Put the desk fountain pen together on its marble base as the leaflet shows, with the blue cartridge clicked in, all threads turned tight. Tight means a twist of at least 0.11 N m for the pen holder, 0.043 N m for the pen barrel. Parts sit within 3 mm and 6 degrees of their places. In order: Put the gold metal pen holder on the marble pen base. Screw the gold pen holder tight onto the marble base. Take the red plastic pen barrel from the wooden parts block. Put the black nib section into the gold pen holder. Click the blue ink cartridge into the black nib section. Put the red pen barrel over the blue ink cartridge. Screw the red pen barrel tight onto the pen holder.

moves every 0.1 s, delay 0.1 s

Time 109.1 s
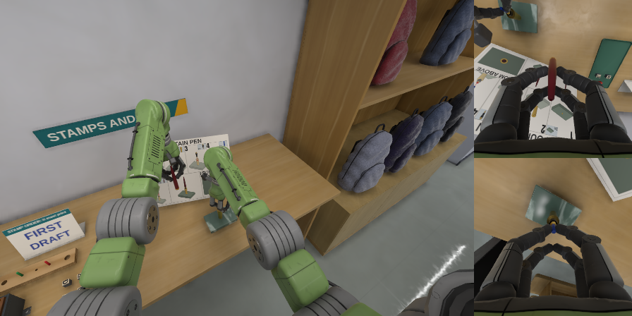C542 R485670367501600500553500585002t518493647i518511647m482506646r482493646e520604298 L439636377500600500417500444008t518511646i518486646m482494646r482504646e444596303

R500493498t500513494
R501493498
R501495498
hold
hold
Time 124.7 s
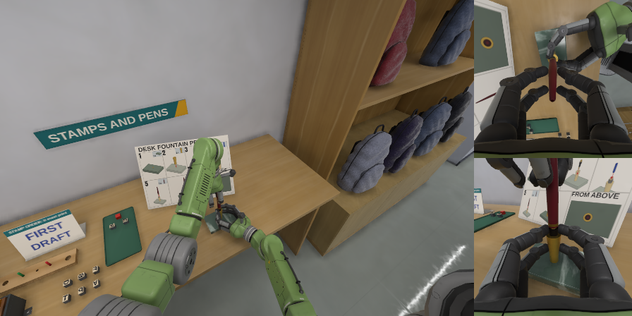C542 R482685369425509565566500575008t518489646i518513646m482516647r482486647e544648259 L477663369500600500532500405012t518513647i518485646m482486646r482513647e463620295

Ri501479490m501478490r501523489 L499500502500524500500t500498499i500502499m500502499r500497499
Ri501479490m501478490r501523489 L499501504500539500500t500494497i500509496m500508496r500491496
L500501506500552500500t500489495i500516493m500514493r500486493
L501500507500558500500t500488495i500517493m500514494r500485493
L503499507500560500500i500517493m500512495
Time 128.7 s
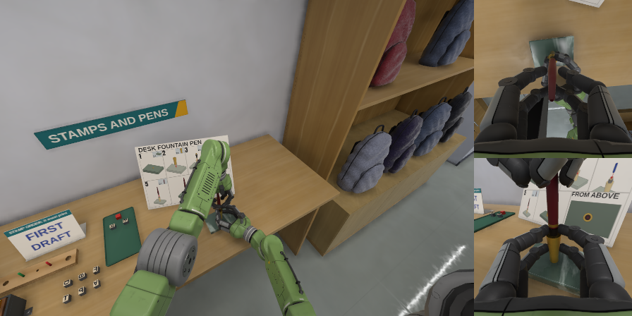C542 R482685369425509565566500575008t518489646i518513646m482516647r482486647e544648259 L484663366500600500588500547018t518516646i518483646m482489645r482510645e465609291

L506498506500442500500i500499500
L504499507500443500500t500501500m500496501r500504501
L502499507500443500500
L500499507500443500500
L498499507501442500500
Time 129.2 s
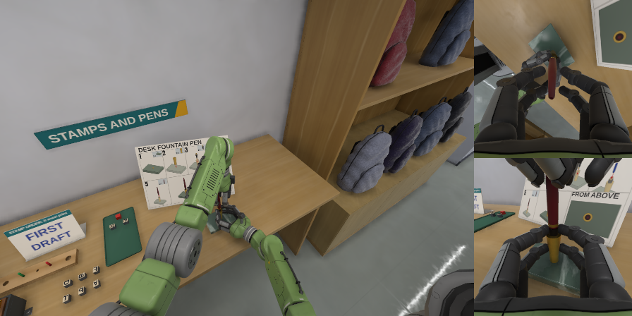C542 R482685369425509565566500575008t518489646i518513646m482516647r482486647e544648259 L486663370500600500505500600022t518519646i518480646m482482646r482518646e466610295

L496499507501442500500
L495499506500443500500
L494499505500443499500
L492499503500443499500
L491499501500443500500
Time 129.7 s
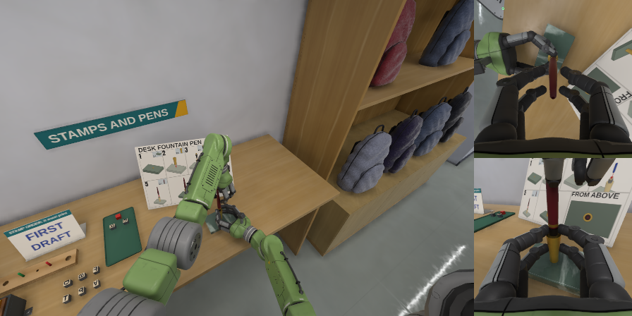C542 R482685369425509565566500575008t518489646i518513646m482516647r482486647e544648258 L484663374500600500416500555022t518519646i518480646m482482646r482519646e466610299

L490499500500443500500
L491499498500442500500
L491499496500442500500
L492499495500443500500
L493499493500443500500
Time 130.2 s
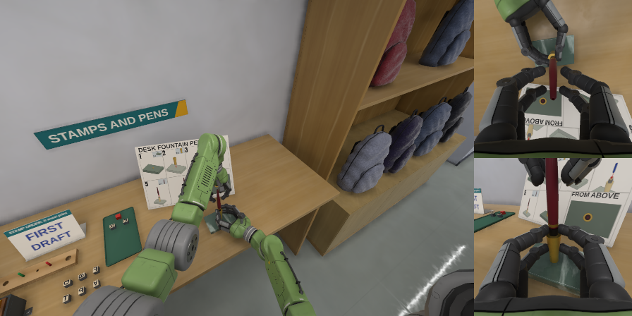C542 R482685369425509565566500575008t518489646i518513646m482516647r482486647e544648258 L479663374500600500410500456022t518519646i518481646m482482646r482519646e464613299

L494499492500443500500
L495500491500443500500
L497499490500443500500
L499499490500444500500
L501499491500451500500
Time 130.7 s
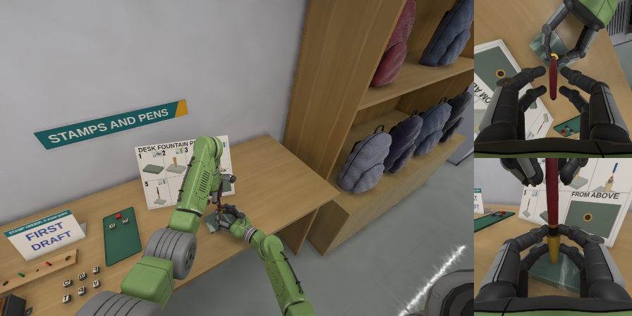C542 R482685369425509565566500575008t518489646i518513646m482516647r482486647e544648259 L477663370500600500492500400022t518519646i518481646m482482646r482519646e462618297

L501499492500460500500
L501499495500477500500
hold
L500499499500499500500
hold
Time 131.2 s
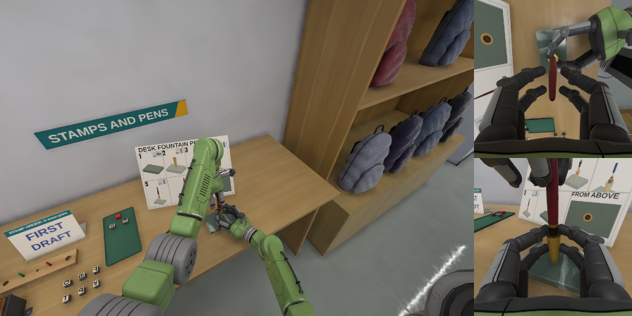C542 R482685369425509565566500575008t518489646i518513646m482516647r482486647e544648259 L477663368500600500538500408022t518519646i518481646m482482646r482519646e463621295

hold
L499499498500501500500t500498500i500502500m500502500r500497500
L499500499500503500500t500496500i500504500m500504500r500495500
L499500499500505500500t500496500
L499500499500507500500t500496500i500504500m500504500r500495500
L499500500500514500500t500496500i500504500m500504500r500495500
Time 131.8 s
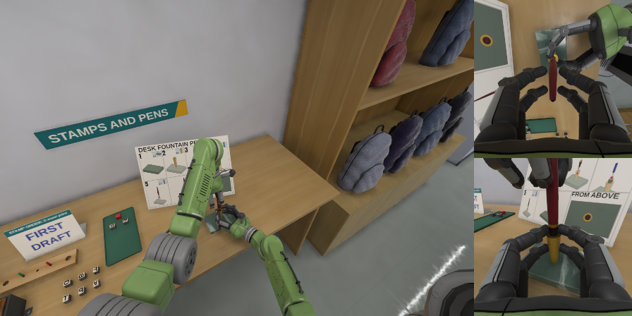C542 R482685369425509565566500575008t518489646i518513646m482516647r482486647e544648259 L477663368500600500535500406016t518515646i518483646m482484646r482515647e463621295

L499500502500524500500t500496500i500504500m500504500
L499500505500540500500t500499500i500499500m500501500r500499500
L500500507500553500500t500496498i500506497m500505497r500494497
L502500507500559500500t500492496i500513494m500511495r500488494
L504499507500560500500t500489495i500518492m500515493r500484492
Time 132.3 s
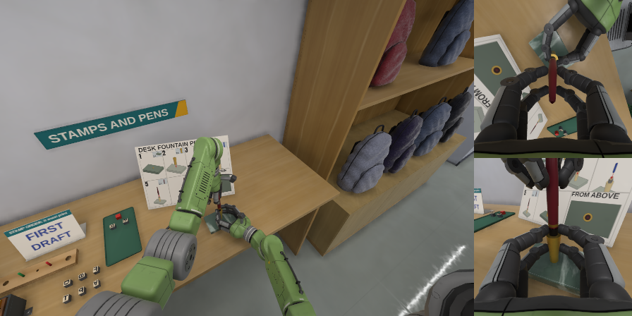C542 R482685369425509565566500575008t518489646i518513646m482516647r482486647e544648259 L477664371500600500480500402011t518512646i518485646m482489646r482510646e463618297

L505499506501560500500i500517493
L506499505501560500500t500489495m500511495
L508499503500560500500
L509499501500560500500
L509499499500560500500
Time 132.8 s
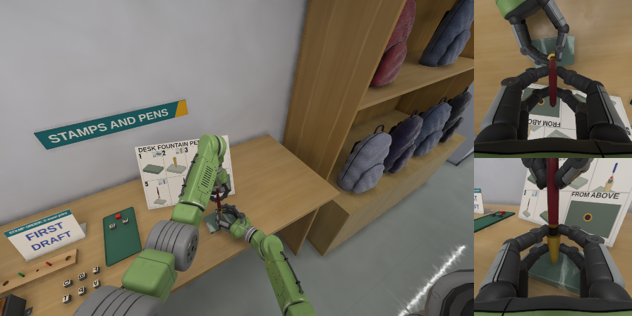C542 R482685369425509566566500575008t518489646i518513646m482516647r482486647e544648259 L480664374500600500404500472008t519511646i518487645m482494643r482505643e464613299

L509499497500560500500
L508499495500560500500
L507499493501560500500
L506499492501561499500
L505499491500561500500
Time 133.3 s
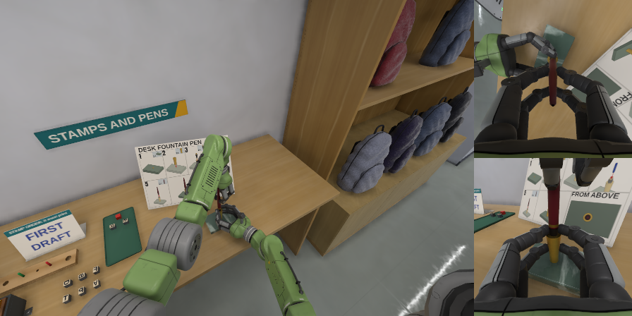C542 R482685369425509565566500575008t518489646i518513646m482516647r482486647e544648258 L484664373500600500430500572008t519511646i518487645m482494643r482505643e466611298

Re500501502 L503499490500560500500e501495494
L501499489500560500500
L499499489500560500500
L497499490500560501500
L495499491500560500500
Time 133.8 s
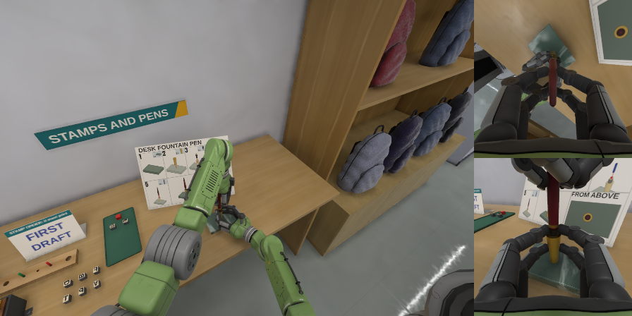C542 R482686369425509565566500575008t518489646i518513646m482516647r482486647e544649258 L486665369501600500532500595008t519511646i518487645m482494643r482505643e466611294

L493499492500561500500
L492499494500561500500
L491499495500561500500
L491499497500560500500
L491499499501558500500
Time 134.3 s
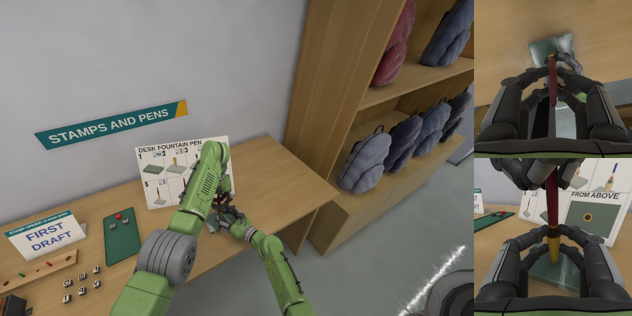C542 R482686369425509565566500575008t518489646i518513646m482516647r482486647e544649259 L482665366500600500599500516008t519511646i518487645m482494643r482505643e464609291

L492499500501552500500
L494499501500542500500
L496499501500525500500
hold
Lt500491496i501513495m500508497r500492496
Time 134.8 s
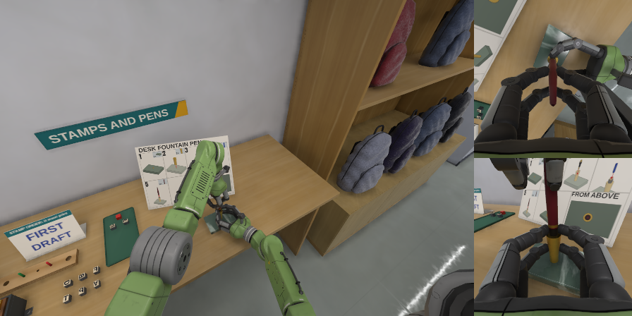C542 R482686369425509565566500575008t518489646i518513646m482516647r482486647e544649259 L479665367501600500579500439008t519511646i518487645m482494643r482505643e462606291

Lt500495498i501508498m500503499r500497499
L500499498500499500500t500497499i501504499m500501500r500499500
L501499498500494500500t500499500i500502500m500501500
L502499497500486500500t500500499i500500499m500500499r500500499
L504499496500469500500t500501499i500499499m500499499r500501499
L506499496500454500500t500502499i500499499m500499499r500502499
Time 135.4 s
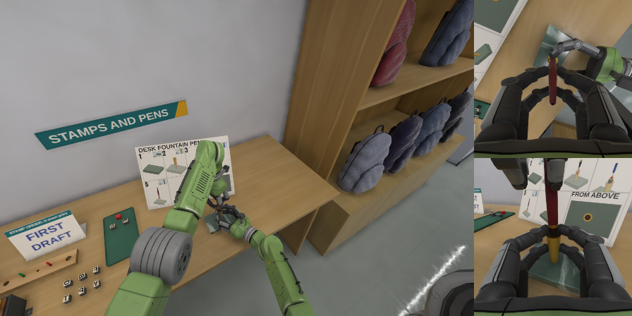C542 R482686369425509565566500575008t518489646i518513646m482516647r482486647e544649259 L479664366501600500584500446010t519512646i518486646m482492644r482506644e462606291

L508498497500446500500t500502500i500498500m500498500r500502500
L509497499500445500500t500504500i500497500m500497500r500503500
L508498501500444500500t500502500
L507498503500444500500
L507498504500444500500t500501501m500495502r500506502
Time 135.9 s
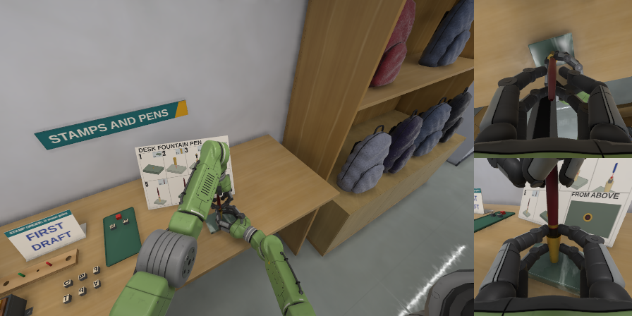C542 R482686369425509565566500575008t518489646i518513646m482516647r482486647e544649259 L483664366500600500594500534017t519516645i518483646m482490644r482509643e464610291

L506499505500445500500t500502501i500500501m500494503r500507503
L504499505500445500500i500499501m500494503r500507503
L502499506500444500500r500505502
L501499507500444500500m500497500
L499499507501444500500t500501500m500498500r500502500
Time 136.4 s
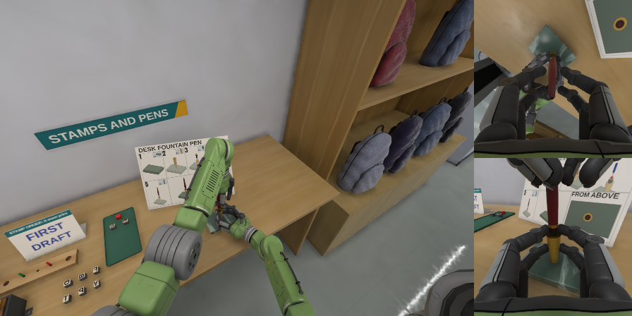C542 R482686369425509565566500575008t518489646i518513646m482516647r482486647e544649259 L486664369500600500521500598020t519518646i518482646m482483646r482517646e466611295

L497499507501445500500
L495499506500445499500
L494499505500444499500
L493499504500444500500
L492499502500444500500
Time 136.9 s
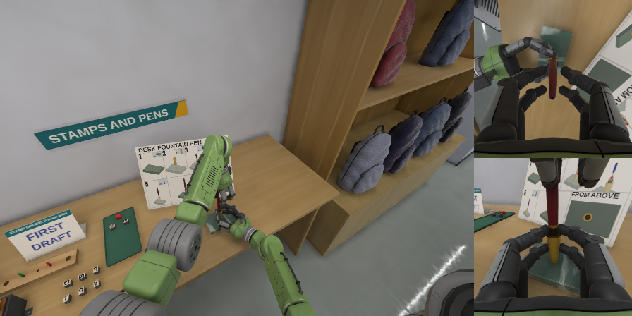C542 R482686369425509565566500575008t518489646i518513646m482516647r482486647e544649258 L484664373501600500429501571021t519519646i518482646m482481646r482518647e466611299

L491499501500444500500
L491500499500444500500
L492499498500446500500
L493499496500453500500
L494499496500462500500
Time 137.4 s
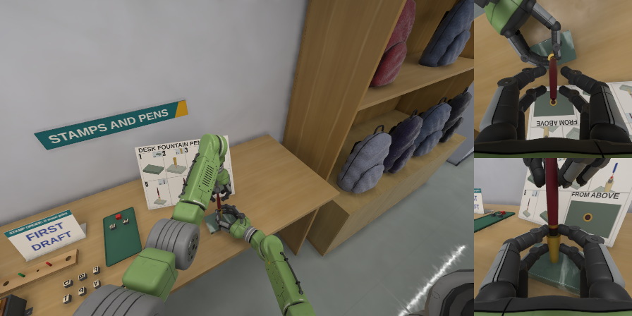C542 R482686369425509565566500575008t518489646i518513646m482516647r482486647e544649258 L480664374500600500402500478021t519519646i518482646m482481646r482518647e464613299

L497499497500478500500
L499499498500492500500
hold
hold
Rt501513494i499479491m499478491r499524488 Lt500496500i500505500m500504500r500495500
L499500499500502500500
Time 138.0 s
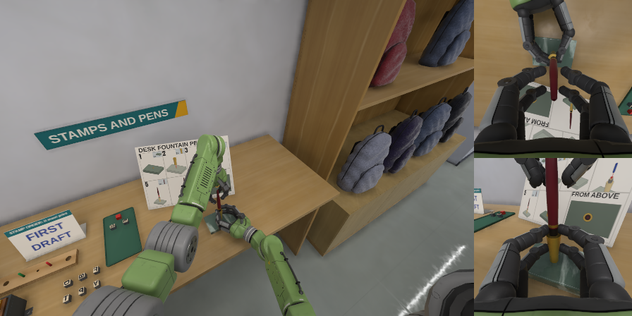C542 R482686369425509565566500575008t518489646i518513646m482516647r482486647e544649258 L479664374500600500416500445021t519519646i518482646m482481646r482518647e463614299

L500500499500505500500t500496500i500505500m500505500r500495500
L501500499501508500500t500496500i500505500m500505500r500495500
L502500499501515500500t500496500m500505500
L503501500500524500500t500496499i500507498m500506498r500494498
L505501500500537500500t500488494i500520490m500517491r500482491
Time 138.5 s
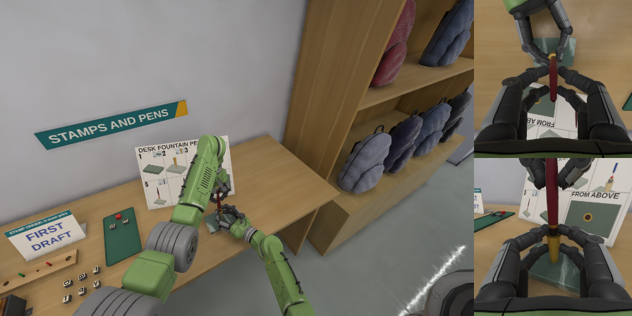C542 R482686369425509565566500575008t519489646i518513646m482516647r482486647e544649258 L479664374500600500410500456011t519514647i518486647m482488647r482512647e464614299

L507501500500548500500t500480489i500531482m500527484r500472483
L508501498500553500500t500478488i500533480m500526484r500474483
L508500497500554500500t500477488i500533480m500526485r500474484
L508500495501555500500m500525485
L507500494501555500500
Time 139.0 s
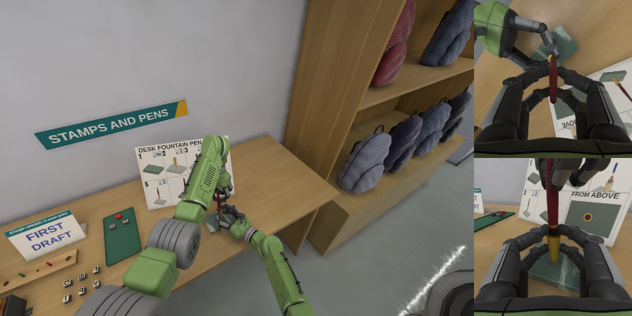C542 R482686369425509566566500575008t519489646i518513646m482516647r482486647e544649258 L483665374500600499407501536007t519512645i518488646m482495643r482505643e465611300

L505500492501555500500
L504500492500553500500
L502500492500547500500
L501500493500540500500
L500500493500533500500
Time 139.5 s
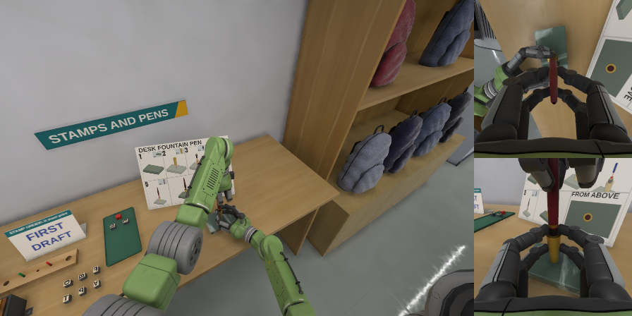C542 R482686369425509566566500575008t519489646i518513646m482516647r482486647e544649259 L486665371501600500475500597007t519512645i518488646m482495643r482505643e466612297

L500500494500529500500
L499500494501528500500
L499500494501528500500
L499500495500528500500
L498500495500528500500
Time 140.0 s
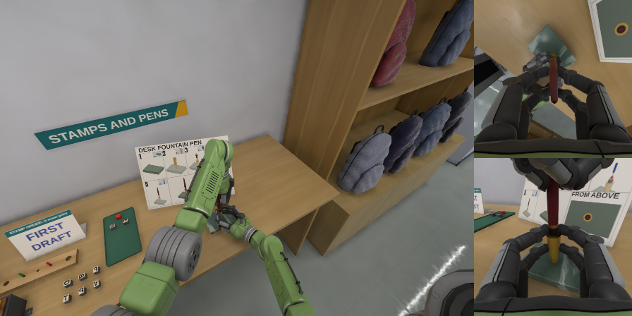C542 R482686369425509566566500575008t519489646i518513646m482516647r482486647e544649259 L486665369500600500530500595007t519512645i518488646m482495643r482505643e466613294

L497500495500528500500
L497500495500528500500
L497500496500528500500
L497500496500528500500
L497500496500528500500
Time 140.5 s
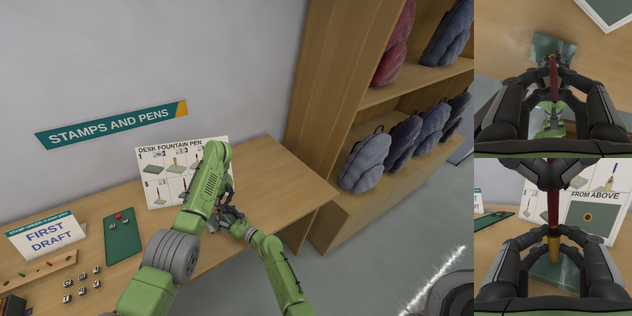C542 R482686369425509566566500575008t519489646i518513646m482516647r482486647e544649259 L484665367500600500573500569007t519512645i518488646m482495643r482505643e465612293

L496500496500528500500
L496500496500528500500
L496500497500528500500
L495500498500528500500
L496500498500524500500
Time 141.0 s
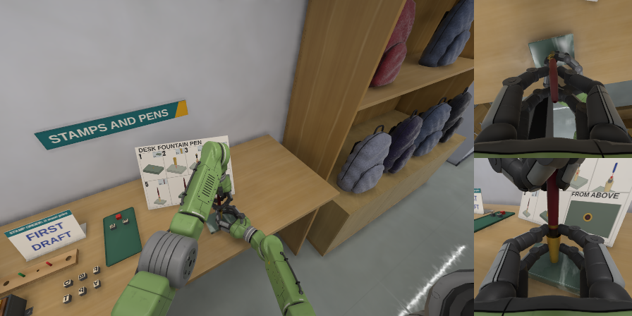C542 R482686369425509566566500575009t519489646i518513646m482516647r482486647e544649259 L483665366500600500597500525007t520512645i518488646m482495643r482505643e464611291

L499500499500504500500
L502500500500484500500
L502500500500483500500t499478489i501533481
Li501533481
Li501533481
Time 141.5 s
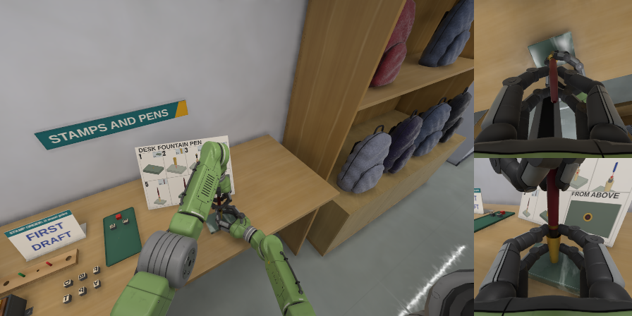C542 R482686369425509566566500575008t519489646i518513646m482516647r482486647e544649259 L482665366500600500598500521007t519512645i518488646m482495643r482505643e464611291

Lt499478488i501533480
Rt499510496i500484493m500483493r500518492 Lt500483492i501526487m500519489r500480489
Rt500503499i500494498m500494498r500506498 Lt500494498i500509497m500507497r500493497
R500499498501501500500t500499500i500501500m500501500r500499500 Lt500501500i500499500m500499500r500501500
Rt500499500i500501500r500499500 Lt500501500i500499500m500499500
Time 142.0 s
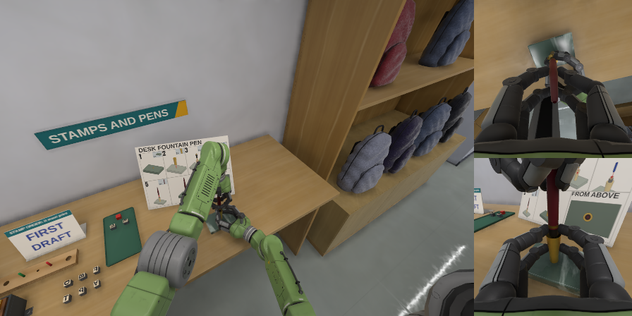C542 R482686369425509566566500575009t519489646i518513647m482516647r482486647e544649259 L482665366500600500598500522008t519512646i518488646m482495643r482505644e464611291

Rt500498500i500502500m500502500r500499500 Lt500502500i500499500m500499500r500501500
Rt500498500i500502500m500502500r500498500 Lt500502500i500498500m500498500r500502500
R500499499500501500500t500494500i500505500m500505500r500495500 Lt500506500i500494500m500493501r500507501
Rt500488500i500510500m500510500r500490500 L500499499500501500500t500512500i500487500m500485502r500516502
Rt500485500i500513500m500513500r500487500 L500498498t500515500i500485500m500480502r500520502
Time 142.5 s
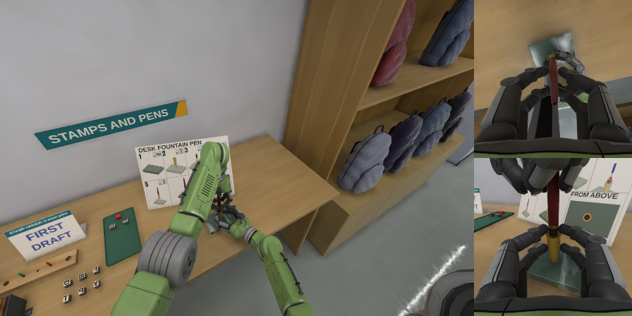C542 R482686369426509567567500574017t519485647i518517647m482520647r482483647e544649258 L482665366500600500598500522015t519516646i518485646m482491644r482509644e464611291

R500499499500501500500m500508500 L500497497t500511500r500517501
L500497495m500490501r500510501
R501499498 L501494492r500505500
R502498496 L502490487m500497500
R505498494 L504481479m500498500
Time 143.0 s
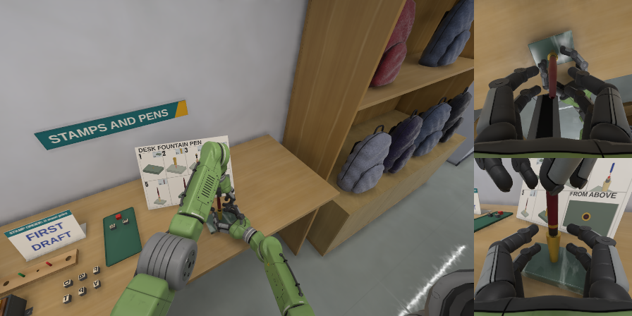C542 R482686369427509567568500574044t519470647i518530647m482531647r482470647e544649257 L483664364500600500598500521044t519530646i518470646m482471646r482529646e464611290

R509498490 L505471473r500501500
R517497483 L503461473
R524494477 L500454477
R530491473500499500500 L498450480
R533488471 L497451481500500500500
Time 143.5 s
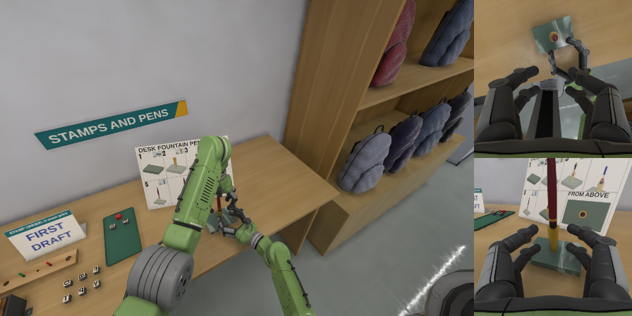C542 R489684363427509567568500574044t519470647i518530647m482531647r482470647e546649249 L484648353500600501598500521045t519531646i518470646m482470646r482530646e464607281

R534487470501499500500e501499482 L496457481506500498500e494478477
R532487471501499500500 L495464480513500497500e491499469
R525488476e497498485 L493470476516500496500e491517465
R517491482500499501500e497498491 L491477473517499496500e491529466
R508494491 L490491471517499496500
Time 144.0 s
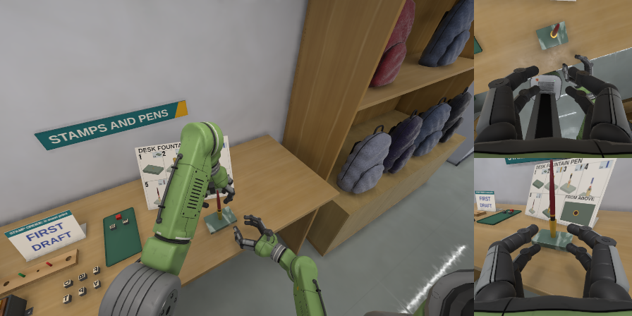C542 R506679349426510566566499575044t519470647i518530647m482531647r482470647e546647234 L482627344504598517598492520045t519531646i518470646m482470646r482530646e460602268

R502499497500500500500 L490507471517500496500
R500500500 L491520473517500496500
L492527475517499496500
L493529477517499496500
L494528477516500496500
